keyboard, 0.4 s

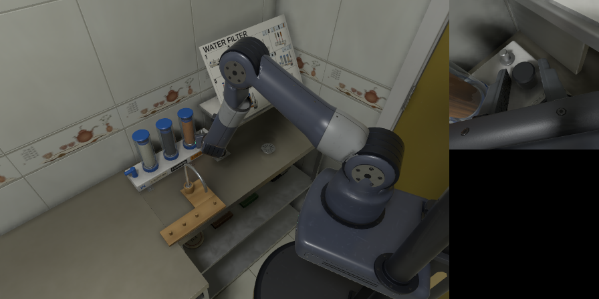R -90 773 851, -14 54 83, 99 0 17, 37. Base. Camera 1614, -2 71 71, 100 3 0

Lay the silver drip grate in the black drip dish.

> d16 r41 s64 k1 e2
